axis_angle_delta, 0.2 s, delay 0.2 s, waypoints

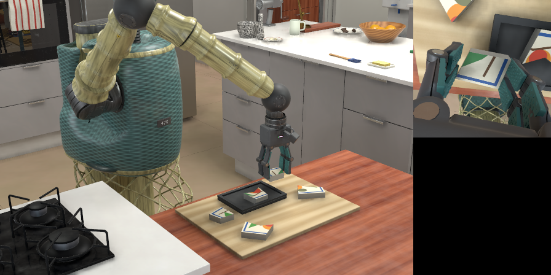R 690 53 81, 0 0 -100, -26 -97 0, 62. Camera 1804 -1166 818, -71 61 -36, 66 75 -3

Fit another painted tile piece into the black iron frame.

position: 0.2 -3.4 0.3; rotation: 0.00 0.00 1.00 22.0; gripper: 5.4
